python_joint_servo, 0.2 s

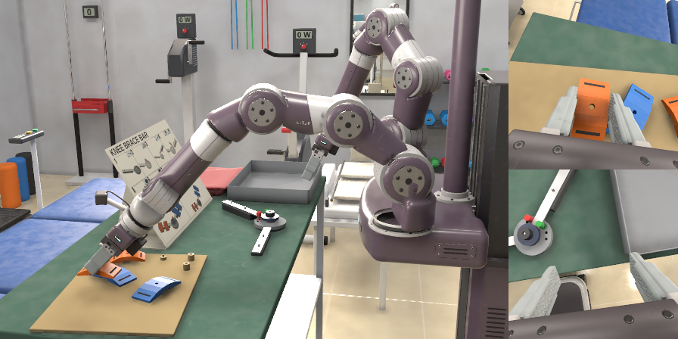R joints 45 -17 49 119 59 20 81, 320 -353 133, 42 -1 -91, 0 -100 1, 94. L joints 10 47 22 68 97 7 77, 695 277 83, 70 0 -72, 1 -100 1, 43. Torso joints 682. Base. Camera 89 1379 614, 22 -94 -26, -98 -22 -2
right.servo_j([0.786, -0.298, 0.855, 2.070, 1.030, 0.354, 1.408])
right.gripper.move(0.094)
left.servo_j([0.179, 0.816, 0.386, 1.190, 1.689, 0.120, 1.339])
left.gripper.move(0.043)
torso.move(0.682)
base.move(0.000, 0.000, 0.000)

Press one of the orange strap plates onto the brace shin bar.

right.servo_j([0.788, -0.299, 0.856, 2.069, 1.030, 0.356, 1.405])
left.servo_j([0.131, 0.620, 0.689, 1.088, 1.823, 0.088, 1.239])
left.gripper.move(0.036)
